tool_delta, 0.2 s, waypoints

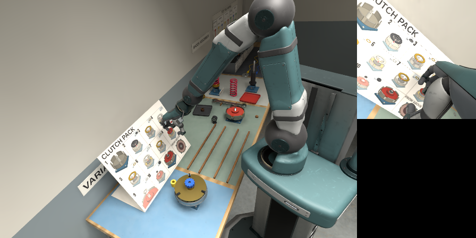R -101 600 728, 0 100 -2, -81 1 58, 31, tips 16 15 108, 16 79 109, 6 44 75. Base. Camera 809, -8 59 81, 99 13 0

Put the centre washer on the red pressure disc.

R499500500500500500501t500499500i500501500m500500500 B500500436
